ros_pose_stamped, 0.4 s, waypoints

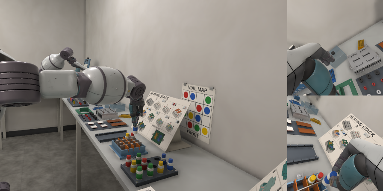R 787 -431 151, 7 11 -99, 76 63 13, 4, tips 21 40 153, 24 73 155, 9 55 78. L 716 339 287, 0 0 -100, -100 0 0, 119, tips 22 14 152, 30 -130 154, 6 -130 154. Base. Camera 268 -1270 458, 55 82 -16, 84 -55 5
right_pose: {position: {x: 0.7868, y: -0.4312, z: 0.1509}, orientation: {x: 0.424, y: 0.904, z: 0.064, w: 0.011}}
right_gripper: {position: 0.0037}
right_thumb: {thumb_x: 0.0214, thumb_y: 0.0399, thumb_z: 0.1526}
right_index: {index_x: 0.0241, index_y: 0.0726, index_z: 0.1545}
right_middle: {middle_x: 0.0088, middle_y: 0.0554, middle_z: 0.0785}
left_pose: {position: {x: 0.7157, y: 0.3386, z: 0.2874}, orientation: {x: 0.707, y: -0.707, z: 0.000, w: 0.000}}
left_gripper: {position: 0.1190}
left_thumb: {thumb_x: 0.0215, thumb_y: 0.0137, thumb_z: 0.1519}
left_index: {index_x: 0.0299, index_y: -0.1296, index_z: 0.1536}
left_middle: {middle_x: 0.0058, middle_y: -0.1301, middle_z: 0.1545}
base: {forward: 0.0000, left: 0.0000, turn_left: 0.000}

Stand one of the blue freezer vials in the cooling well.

right_pose: {position: {x: 0.7884, y: -0.4295, z: 0.1364}, orientation: {x: 0.424, y: 0.904, z: 0.049, w: 0.004}}
right_gripper: {position: 0.0000}
right_thumb: {thumb_x: 0.0223, thumb_y: 0.0500, thumb_z: 0.1498}
right_index: {index_x: 0.0254, index_y: 0.0628, index_z: 0.1515}
right_middle: {middle_x: 0.0088, middle_y: 0.0554, middle_z: 0.0783}
left_pose: {position: {x: 0.7155, y: 0.3387, z: 0.2873}, orientation: {x: 0.707, y: -0.707, z: -0.001, w: 0.000}}
base: {forward: -0.0001, left: -0.0001, turn_left: 0.000}
